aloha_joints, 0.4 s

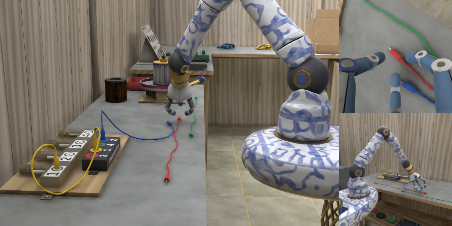R joints 29 33 0 115 -74 33 -56, 426 -361 52, 1 -62 -79, -2 79 -62, 39, tips 0 -28 147, 24 14 147, -24 14 147. Torso joints 535. Base. Camera 353 1152 441, 7 -96 -26, -100 -8 0
[0.509, 0.583, -0.007, 2.001, -1.287, 0.584, -0.986, 0.28, 0.000, -0.028, 0.147, 0.024, 0.014, 0.147, -0.024, 0.014, 0.147, 0.535, 0.000, 0.000, 0.000]

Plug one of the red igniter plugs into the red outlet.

[0.496, 0.608, -0.025, 2.004, -1.329, 0.566, -0.930, 0.28, 0.000, -0.028, 0.147, 0.024, 0.014, 0.147, -0.023, 0.013, 0.147, 0.535, 0.000, 0.000, 0.000]
